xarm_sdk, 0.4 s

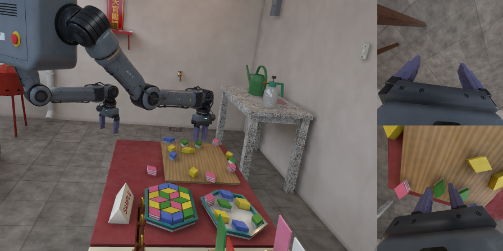R 630 -356 821, 0 -1 -100, -95 31 0, 41. L 498 139 763, 0 0 -100, 0 100 0, 94. Base. Camera -658 -1090 1340, 81 51 -30, 56 -82 11
right.set_servo_cartesian([630.2, -356.3, 820.8, 179.9, -0.5, -107.8])
right.set_gripper_position(366)
left.set_servo_cartesian([497.5, 138.6, 763.2, 179.9, 0.1, 180.0])
left.set_gripper_position(850)
base.move(0.0, 0.0, 0.0)

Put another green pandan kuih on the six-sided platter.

right.set_servo_cartesian([637.7, -349.3, 820.7, 179.8, -0.2, -107.1])
left.set_servo_cartesian([497.1, 138.4, 763.1, 180.0, 0.0, 180.0])
